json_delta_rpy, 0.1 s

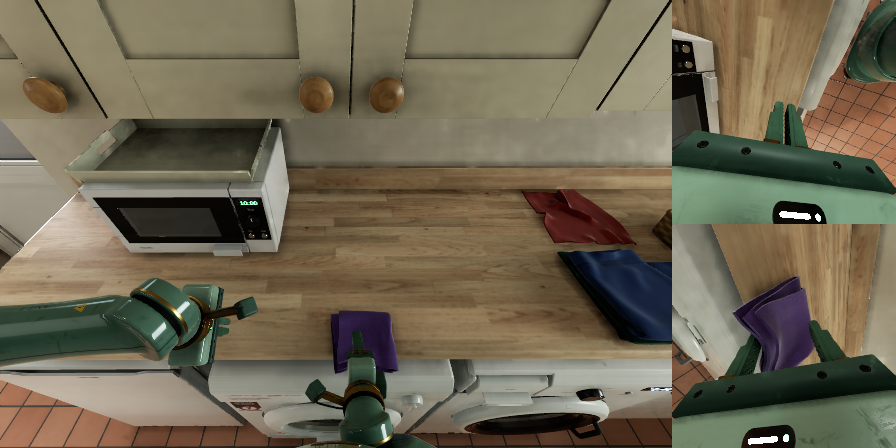R 322 -45 952, 81 1 -59, 59 1 81, 67. L 321 210 1087, 37 0 -93, -93 -1 -37, 5. Base. Head 0 46. Camera 99 0 1584, 70 0 -72, 0 -100 0

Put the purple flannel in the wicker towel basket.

{"right": {"position": {"x": -1.7, "y": 0.1, "z": -1.3}, "grip": 0.53}, "left": {"grip": 0.07}}
